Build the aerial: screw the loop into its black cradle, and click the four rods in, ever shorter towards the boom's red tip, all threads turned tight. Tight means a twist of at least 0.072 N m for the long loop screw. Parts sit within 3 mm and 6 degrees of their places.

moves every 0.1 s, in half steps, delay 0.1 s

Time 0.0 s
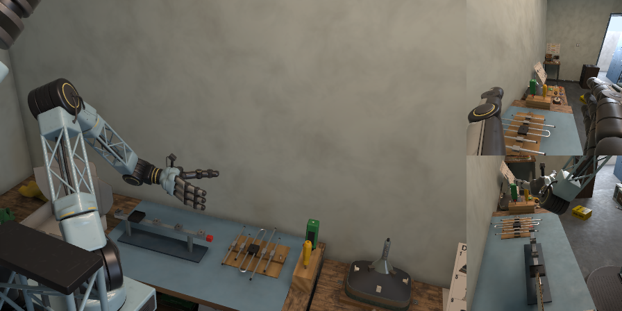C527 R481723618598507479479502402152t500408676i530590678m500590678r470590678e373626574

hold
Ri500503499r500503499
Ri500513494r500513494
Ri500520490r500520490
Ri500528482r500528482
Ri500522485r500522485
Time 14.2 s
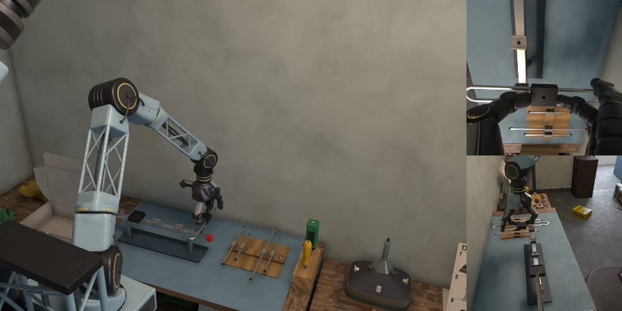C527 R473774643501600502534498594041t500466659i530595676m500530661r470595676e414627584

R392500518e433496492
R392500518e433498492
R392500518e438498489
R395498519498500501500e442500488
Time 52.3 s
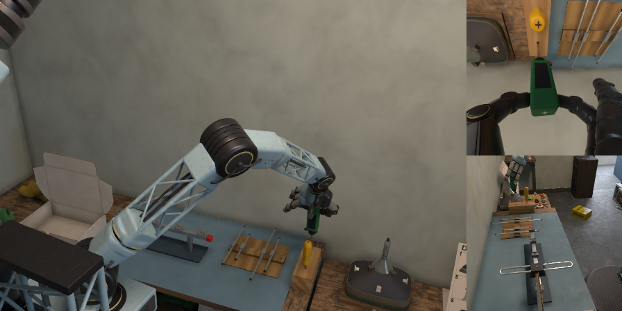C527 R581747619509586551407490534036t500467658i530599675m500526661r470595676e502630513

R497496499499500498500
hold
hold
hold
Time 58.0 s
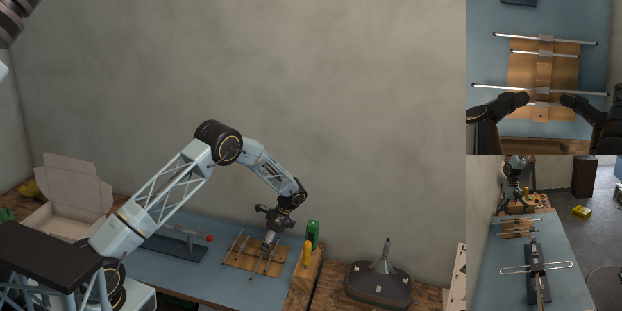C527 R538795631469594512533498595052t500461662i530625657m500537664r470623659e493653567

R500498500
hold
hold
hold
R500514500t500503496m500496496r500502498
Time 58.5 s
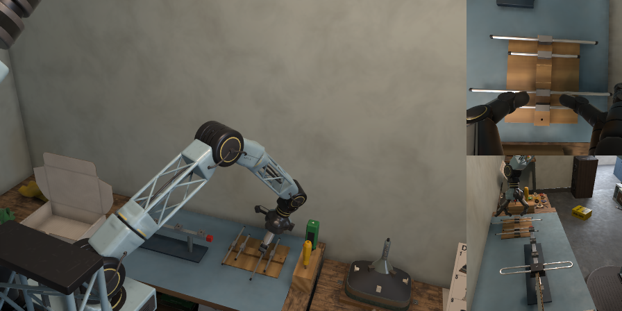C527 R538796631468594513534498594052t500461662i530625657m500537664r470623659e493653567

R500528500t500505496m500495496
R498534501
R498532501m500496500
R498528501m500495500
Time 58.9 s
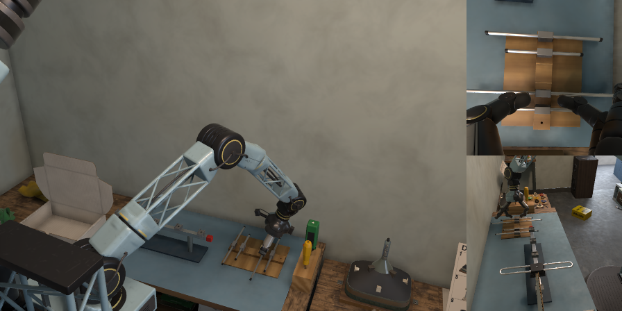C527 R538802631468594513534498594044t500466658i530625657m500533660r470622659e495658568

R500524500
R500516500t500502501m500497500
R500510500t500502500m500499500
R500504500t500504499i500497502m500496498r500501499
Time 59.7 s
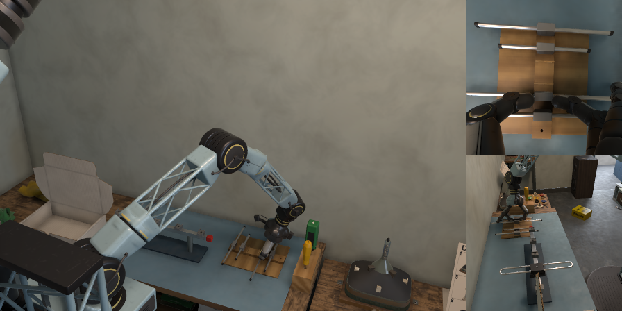C527 R538807631468594513534498594027t500471656i530620661m500522658r470619662e496660569

Rt500498502m500507503r500506495
Rm500508503
R500502500m500503501
Rt500498501r500505496
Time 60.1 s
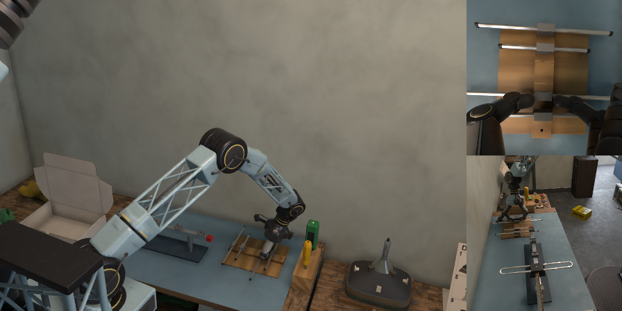C527 R538806631468594513534498594033t500471658i530624658m500528660r470619662e496660569

Rt500498501r500505496
Rt500501501m500499500
Rt500505501m500495500
R499502498501500497500m500492500
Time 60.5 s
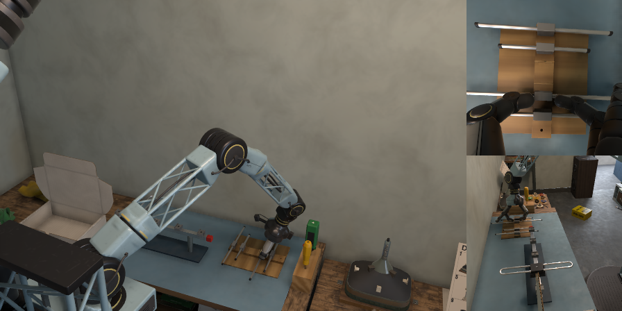C527 R538806631468594513534498594034t500471658i530624657m500528660r470624658e496660569

R498502501t500504500m500495500
Rt500498500m500499500
R498502501t500501498i500498501m500495497r500500499
R498500501i500496503r500498502
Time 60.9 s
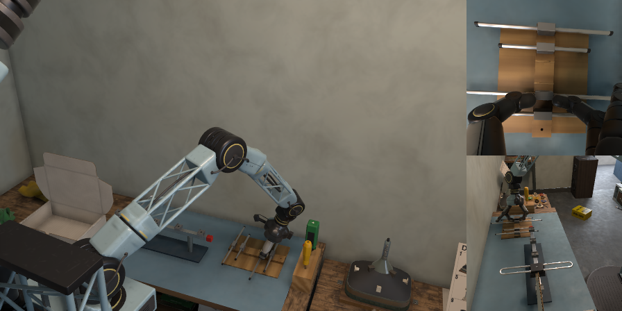C527 R538806631470594513534498594027t500474658i530624657m500524661r470623659e496659568

Rt500503499i500494505m500495498r500497502
R500500500501500502500i500493505r500498502
R500498500t500504499i500492506m500495499r500495503
R500496500i500492506m500495498r500495504
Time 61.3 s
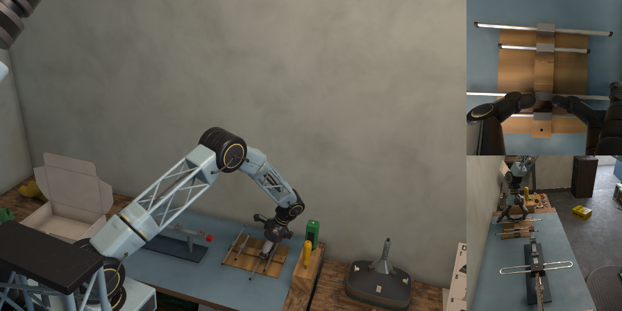C527 R538806631469594514534498594026t500473658i530617663m500523660r470616664e496659568

R500486500i500492505m500494498r500495504
R497472499i500492505r500497502
R485448501i500492505
R468428508t500504498i500492505m500493497r500498501
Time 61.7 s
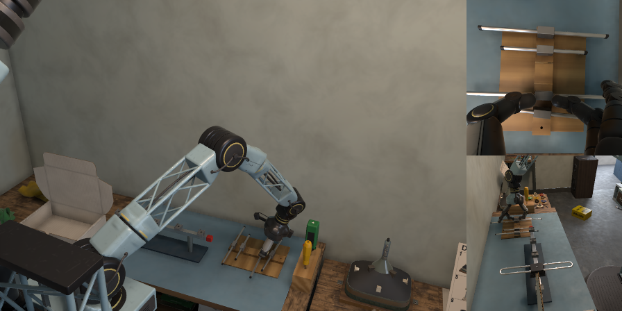C527 R537802631469594514534498594026t500474658i530608669m500523660r470610669e494655567

R454414511t500505498i500492504r500497502
R445412511i500491504m500492497r500496502e444430493
R441410513t500506498i500493503m500491496r500496502
R439410514t500507497m500489495
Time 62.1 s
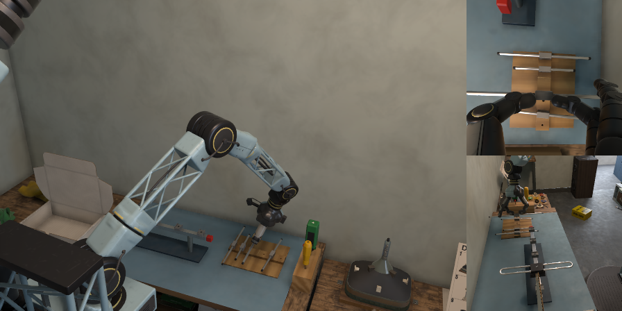C527 R528786633469594514534497594026t500474658i530599674m500523660r470607671e486643565

R437412513m500488495r500496502
R432414513t500508496m500487494r500495503
R425424517t500509496m500486494r500495503
R416436517r500496502
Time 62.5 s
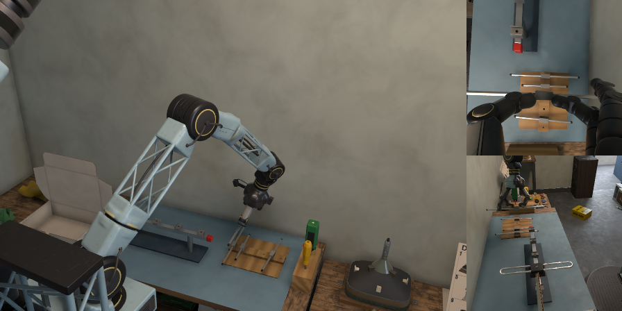C527 R515767635469594514534497594026t500474658i530595676m500523660r470602673e473629561

R406452520
R400464521499498503500
R398478522
R397490522r500499500
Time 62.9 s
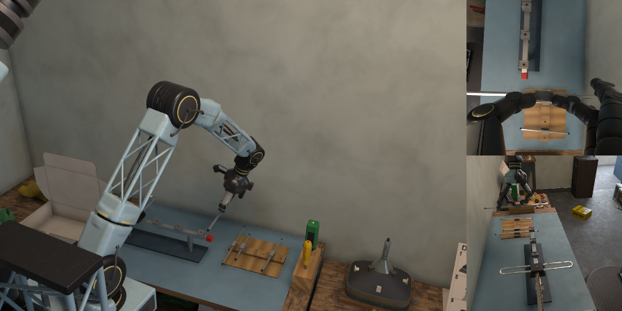C527 R495756639469594514534497594026t500474658i530595676m500523661r470598675e461619558

R392496523
R392500523e449484506
R396500521r500498501
R394500522
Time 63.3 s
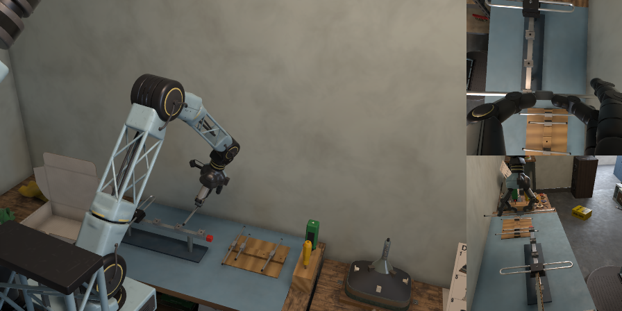C527 R472754644469594514534498594026t500474658i530595676m500523661r470597676e450614558

R394498522
R394498522
R394500522
R394502522
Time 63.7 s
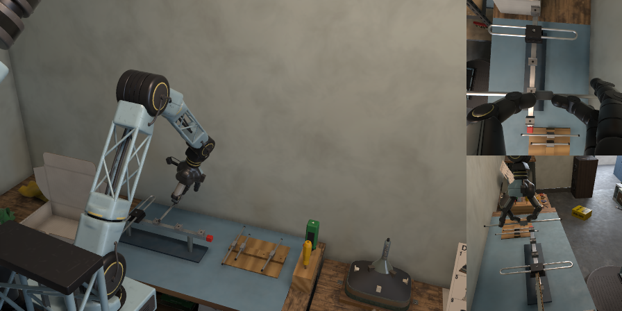C527 R446754649469594513534498594026t500474658i530595676m500523661r470595677e438611559

R394506522
R395512523
R397520522
R399528519
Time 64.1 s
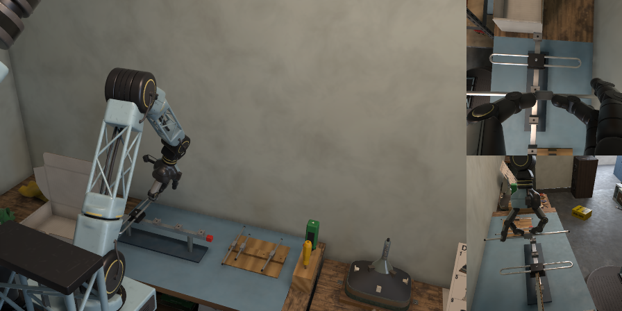C527 R422757654469594513534498594026t500474658i530595676m500523661r470595677e429612563

R402538520
R404546519
R408550519
R416552517e463528542
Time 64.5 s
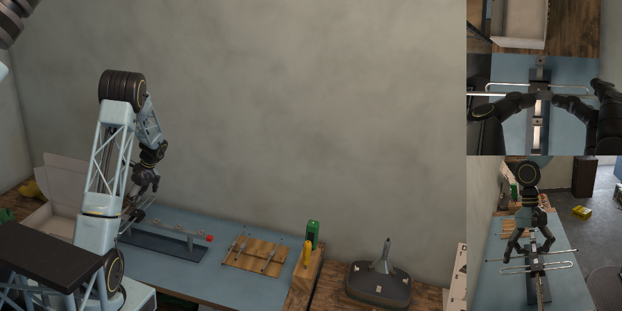C527 R404764658469594513534498594026t500474658i530595676m500523661r470595677e424615569

R432544513
R451532510
R473516505
hold
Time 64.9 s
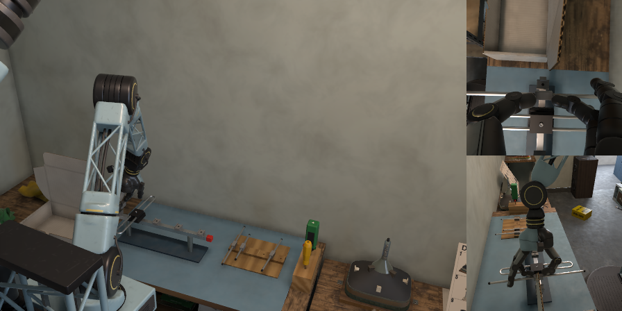C527 R388774661469594513534498594026t500474658i530595676m500523661r470595677e417621577

hold
hold
R500500500
hold
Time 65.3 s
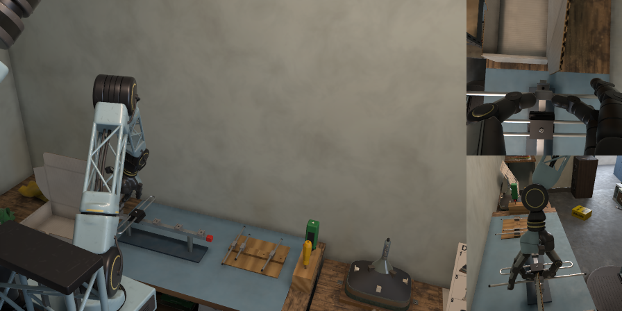C527 R387774661469594513534498594026t500474658i530595676m500523661r470595677e417621577

R496504500501500502500
R490508503
R490512503503502501500
R490514503
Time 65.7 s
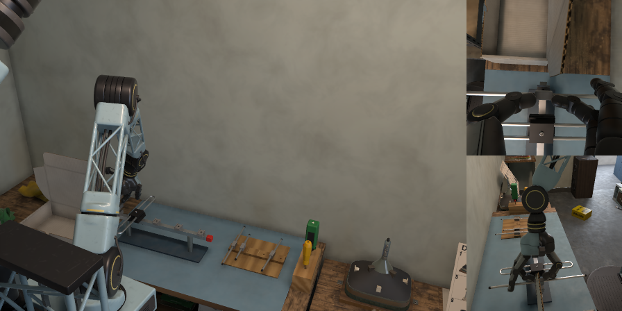C527 R386776662468594514534498594026t500474658i530595676m500523661r470595677e417622578

R496516500501500502500
R498516501
R500516500
R500516500
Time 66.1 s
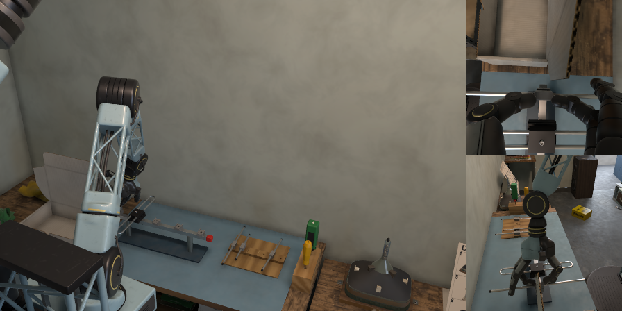C527 R385780662467593515534497594026t500474658i530595676m500523661r470595677e418624580

R500516500
R500520500
R500520500
R500518500
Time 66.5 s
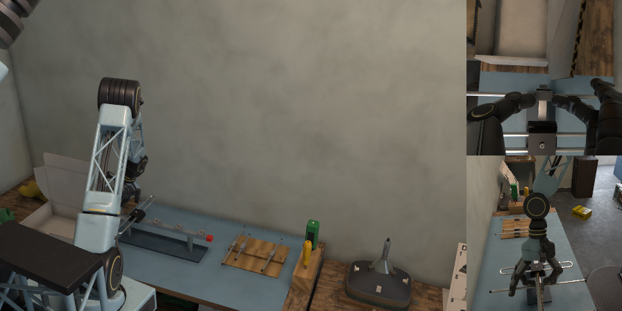C527 R385780662467593515534497594026t500474657i530595676m500523660r470595677e419625581

R500512500
R500504500
R500498500
R500494500
R500494500
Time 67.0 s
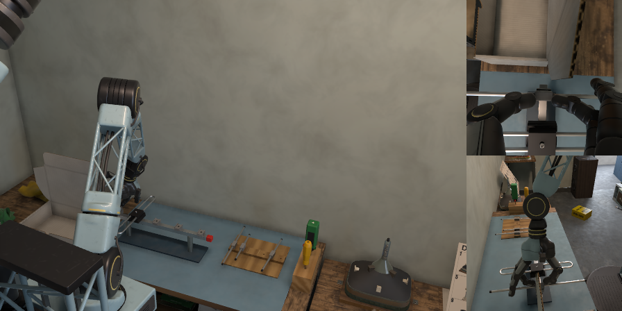C527 R385780662467593515534497594026t500474658i530595676m500523660r470595677e418624581

R500494500
hold
hold
R500500500
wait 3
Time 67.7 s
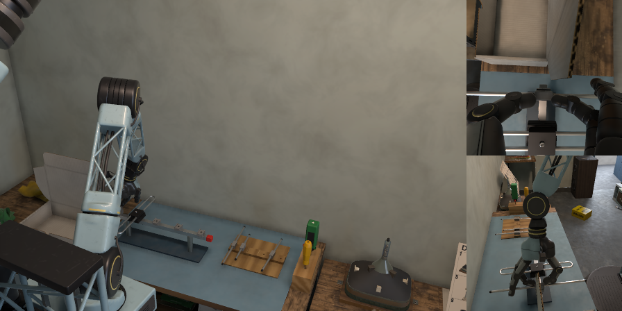C527 R385780662467593515534497594025t500474658i530595676m500523661r470595677e419624581

Rt500508496
R500498500499500498500t500504498m500493497
R500494500t500499500m500499500
R500488500m500501500
R504478498503500501500t500499500
R523468492516500501500t500498500m500502500
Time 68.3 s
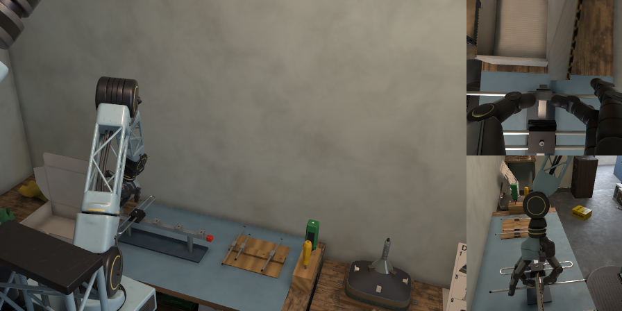C527 R385778662468594515534497594026t500473658i530595676m500523661r470595677e418623579

R548460488528500501500t500496500i500513493m500505500r500514493e554462447
R576460481529502499500i500517491m500505499r500519490e556462444
R591468480522502495500t500498500i500521487m500503499r500517490e551468446
R601484481511502492500i500517489r500512491e540478461
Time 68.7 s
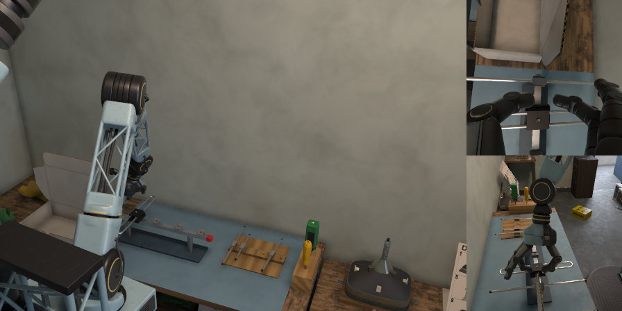C527 R394771660468590530535482592033t500471658i530604671m500526661r470606671e426616570

R605494481504502491500i500513491r500509493e532488474
R603500482502502490500i500508494r500511491e524492481
R602500483501502488500i500503497e518492482
R602500483500502487500
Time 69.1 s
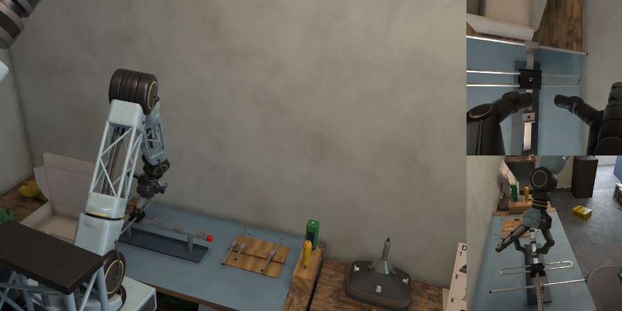C527 R419769656475590536534474590034t500470658i530623658m500527660r470621660e435612562

R603500482499504485500i500502498
R603500482499504485500i500504496r500501499
R601500481499504485500
R602500483499504485500
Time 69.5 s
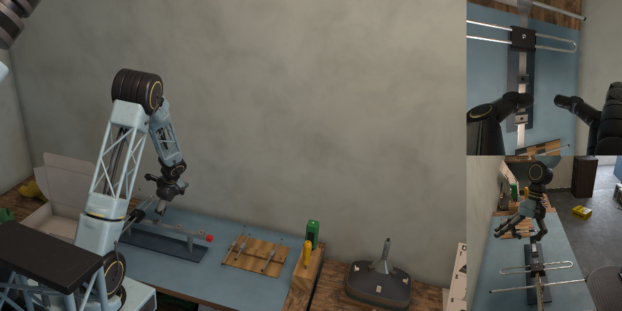C527 R442769652486592536533470590034t500470658i530622660m500527660r470624657e438611559

R602500483499504485500
R602500483497504486500
R601500481497504486500
R602504483496504484500
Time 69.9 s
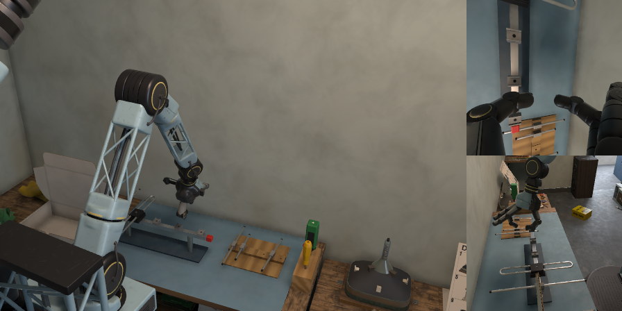C527 R462769649495593535532468589034t500470658i530622660m500527660r470625657e441612559

R602508483494504485500
R598522485494504488500e509520527
R594536485494504488500e516528535
R586552487492504489500e523538544
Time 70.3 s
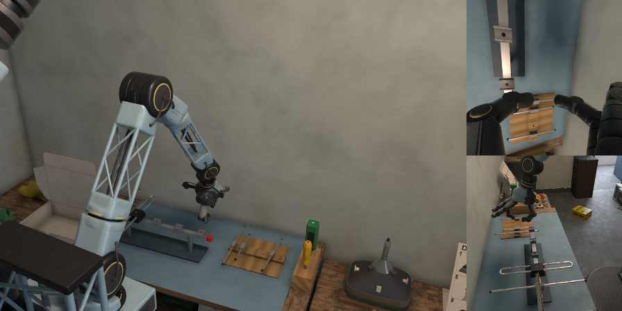C527 R484771645505595532532468589034t500470658i530622660m500527660r470625657e443614562

R575566488487502493500e524550555
R563578492480502501500e517568575
R552580495472502508500e507580587
R534568500467500510500e501582583
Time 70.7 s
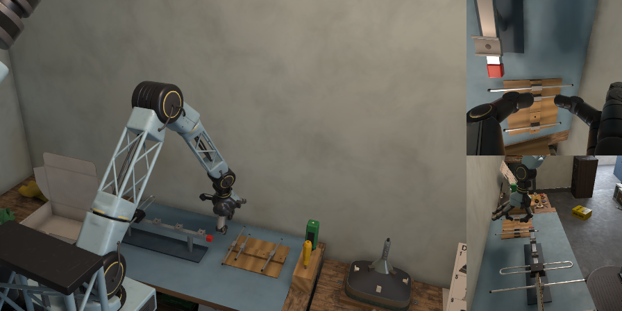C527 R501785642508597522532476592034t500470658i530622660m500527660r470625657e449625574

R522548500470500511500e499574568
R512524498481502507500e498544539
Re498516513
hold
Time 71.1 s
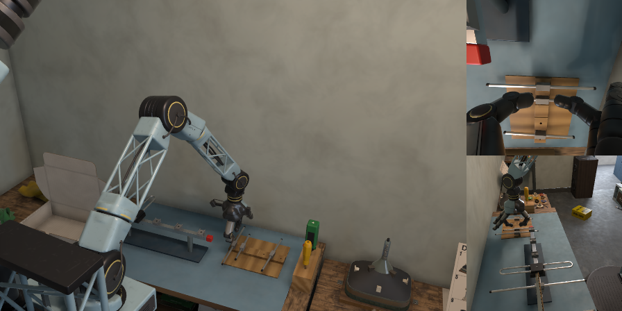C527 R507796642500600502534498594034t500470658i530622660m500527660r470625657e450640588

hold
R501514502
R501530502
R500536500
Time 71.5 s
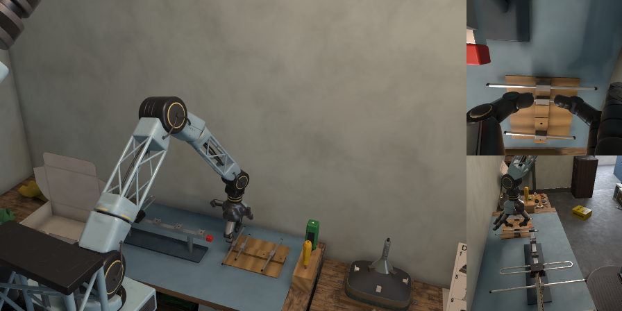C527 R506797642501600502534498594034t500470658i530622660m500527660r470625657e450641588

R500534500499498498500
R500530500
R500524500500500500500
R500516500
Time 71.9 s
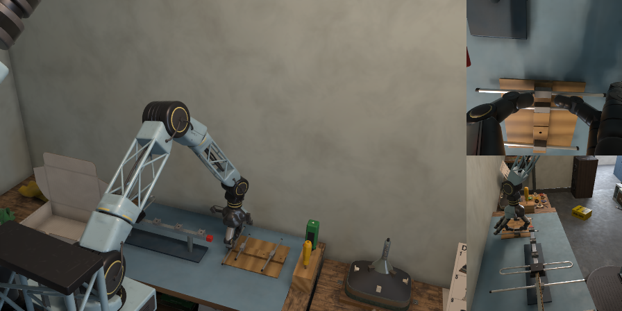C527 R507804642501600501533498594034t500470658i530622660m500527660r470625657e451646591

R500510500
hold
hold
Rt500502500i500503497m500498500
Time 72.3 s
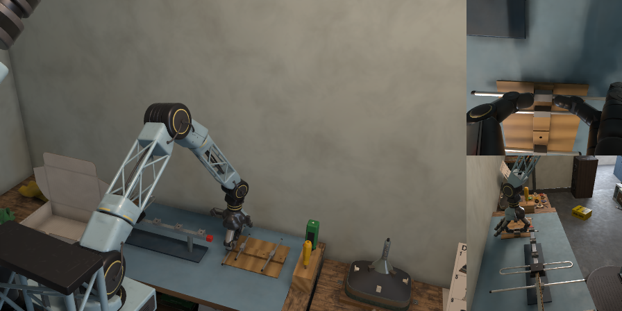C527 R507806642501600501533498594034t500470658i530622660m500527660r470625657e452647591

R500504500501500497500t500505500m500495500
Rt500508500
Rt500509500m500495500
R500502500t500498500m500499500
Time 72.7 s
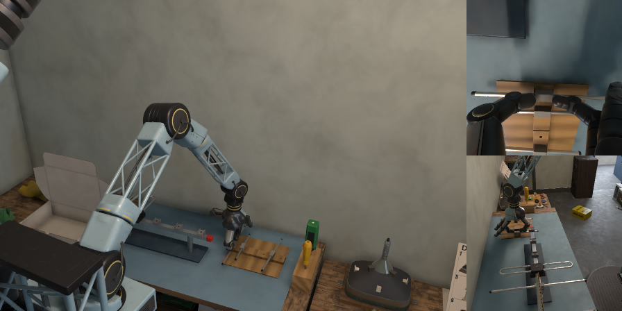C527 R507806642502600501533498594027t500474658i530621661m500524660r470625657e452647592

R501500502t500500499i500503497m500495498r500498502
Rt500502497i500499501m500490495r500493506
R502500499501500502500t500506497i500495504m500488494
R502498499i500493506r500493506
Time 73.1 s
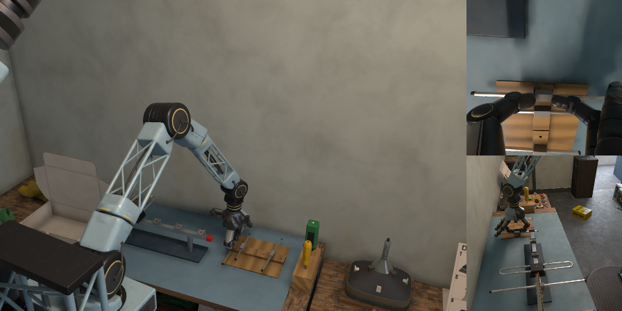C527 R507806642501600502533498594026t500473657i530618663m500522659r470620661e452647591

R500494500t500508497i500492506m500487495r500492506
R498484501i500493505r500492506
R497472499t500509496r500492506
R488450499i500499501r500492505
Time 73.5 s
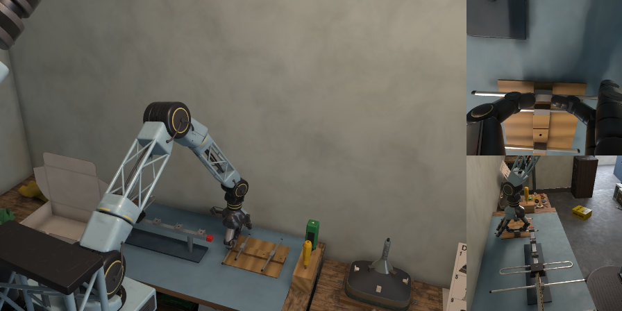C527 R507804642501600502533498594026t500473658i530608670m500522660r470612667e452646591

R473430500
R459414503i500501499r500498501
R450410504r500496502
R441416504
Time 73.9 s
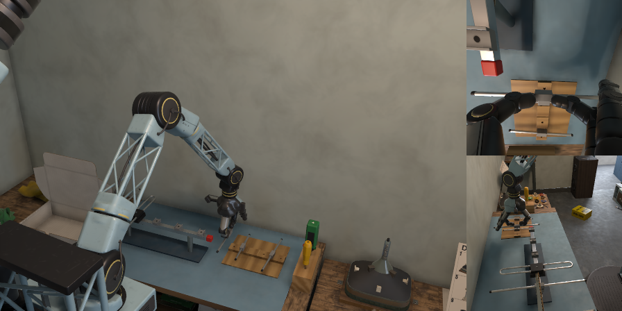C527 R498786642501600503533497594026t500473658i530607671m500522660r470605671e442632583

R430424505i500497502r500495503
R415442506i500496502r500496502e433458476
R405460504e432466482
R398480508e437476488
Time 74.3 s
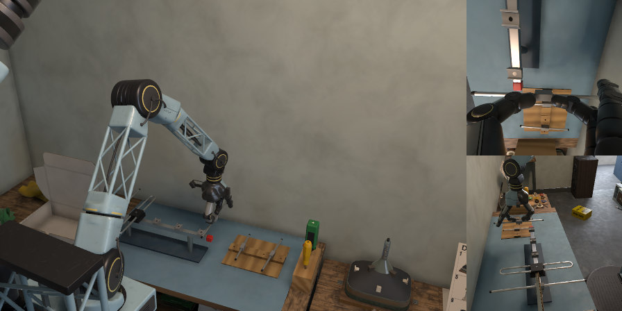C527 R481773643502600502533497594026t500473658i530603673m500522660r470600674e428622577

R395492507i500496502r500498501e443484489
R395500507e443488491
R395500507e444490493
R395502505i500497501r500498501e446492492
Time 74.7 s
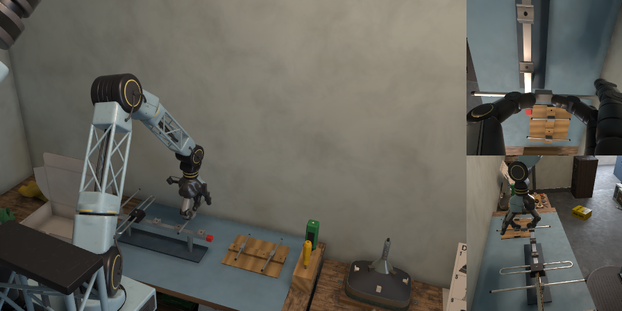C527 R458772645502600502533497594026t500473658i530600674m500522660r470598675e415619575

R395504505499500503500e447494494
R397508506i500497501e449498497
R404510507i500496501e453500497
R426512505
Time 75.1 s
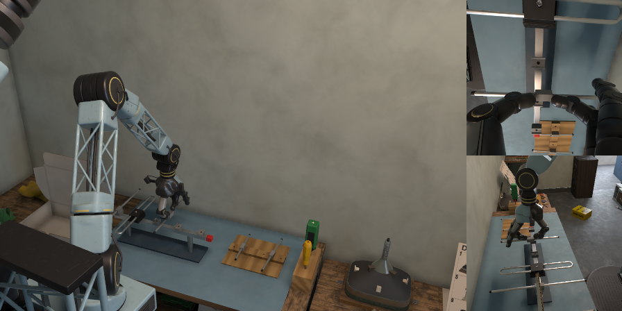C527 R438773646501600502534498594026t500473658i530597675m500522660r470597676e407618574

R449510502
R473504500
hold
hold
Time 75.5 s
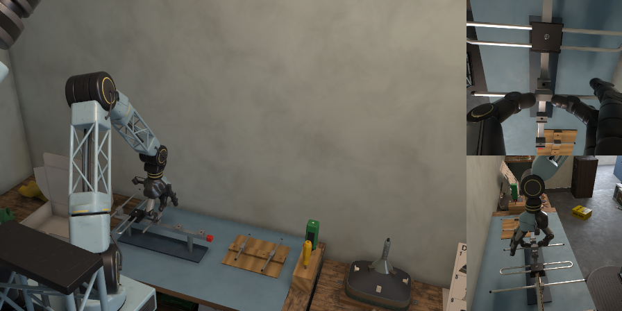C527 R429775646501600502533498594026t500473658i530594676m500522660r470597676e401619574

hold
hold
R495506503
R489510506
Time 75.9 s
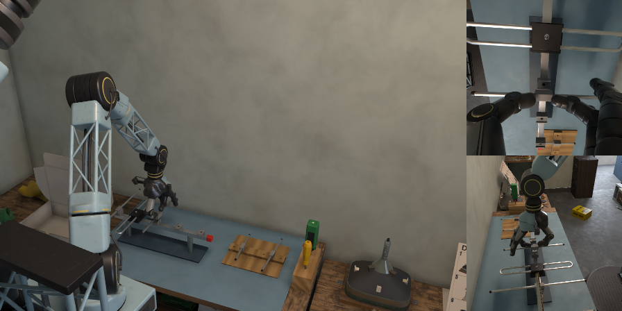C527 R428775647501600502533498594026t500473658i530594676m500522660r470597676e401619574

R489514506
R492516502
R496516500
R498516501
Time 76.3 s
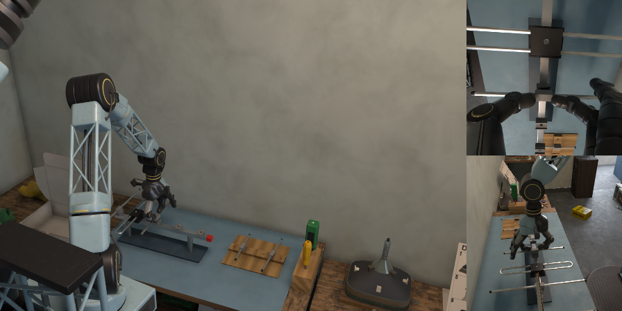C527 R427778647501600502533498594026t500473658i530594676m500522660r470597676e400621576

R500516500
R500518500
R500518500
R500522500499500498500
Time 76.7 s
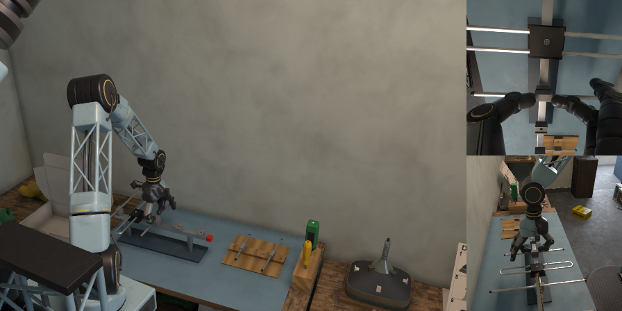C527 R426780647501600502533498594026t500473657i530594676m500522660r470597676e400622577

R500522500
hold
R500512500
R500506500
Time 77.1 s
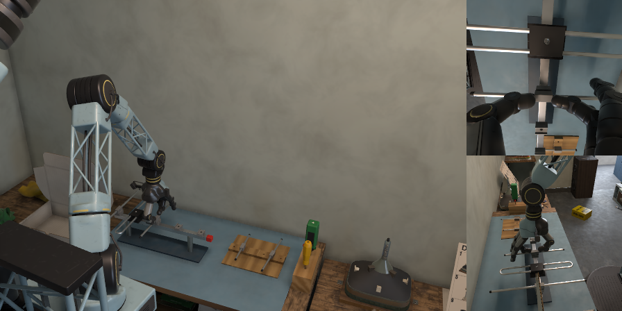C527 R426780647501600501533498594027t500473656i530594676m500523659r470597676e400622578

R500500500
R500496500
R500496500
hold
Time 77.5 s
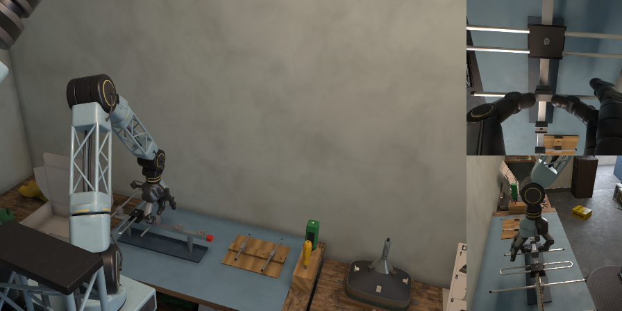C527 R426780647501600501533498594026t500473658i530594676m500522660r470597676e400622577

hold
Rt500504498m500493497
R500496500499500498500t500500499m500499500
R500488500500500500500t500499500m500501500
R504480498503500501500t500499500
R520470494515500499500t500498500i500504498m500503500r500503498
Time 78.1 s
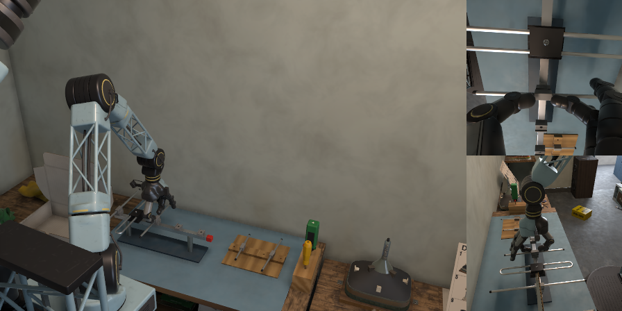C527 R426778648502600502533498594026t500473658i530594676m500522660r470597676e399621577

R536466490529500496500t500496500i500515493m500505500r500515491
R559476483533500494500t500498500i500522488r500517490e544458450
R578492482529500494500i500520488r500516490e550472467
R591500484520500494500i500516489r500515489e558486481
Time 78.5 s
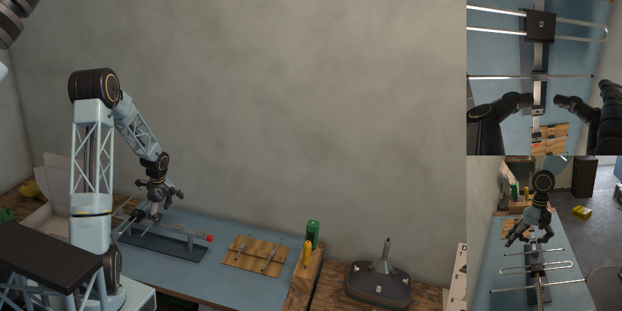C527 R438773645505597523533476592034t500470658i530614666m500527661r470613667e408612566

R601500481510502493500i500510492r500511491e559494492
R604500479502502495500e557500497
R603500482500500496500i500503497r500504497
R606502483499500494500i500502498
